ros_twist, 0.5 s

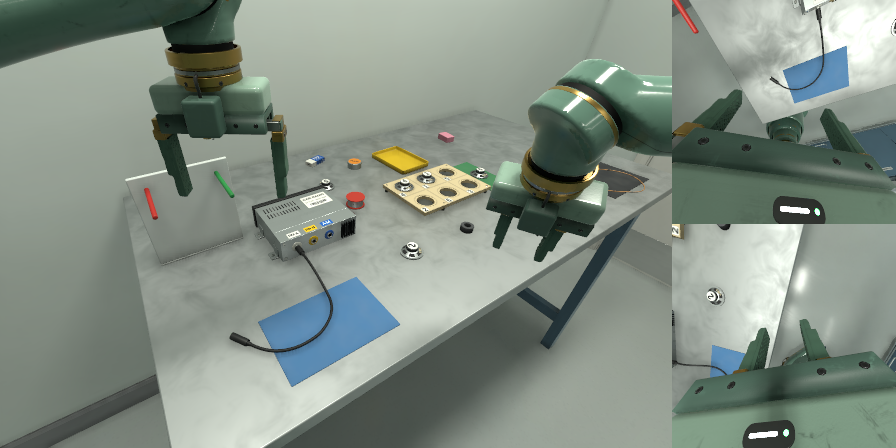R 565 -221 161, 24 -11 -96, -44 -90 -1, 44. L 529 164 260, 0 0 -100, 6 -100 0, 110. Base. Camera 185 7 461, 80 7 -59, 8 -100 0

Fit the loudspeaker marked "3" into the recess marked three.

right_twist: {linear: {x: 0.000, y: 0.000, z: 0.000}, angular: {x: 0.00, y: 0.00, z: 0.00}}
right_gripper: {position: 0.044}
left_twist: {linear: {x: 0.000, y: 0.000, z: 0.000}, angular: {x: 0.00, y: 0.00, z: 0.00}}
left_gripper: {position: 0.110}
cmd_vel: {linear: {x: -0.032, y: 0.266}, angular: {z: -0.375}}
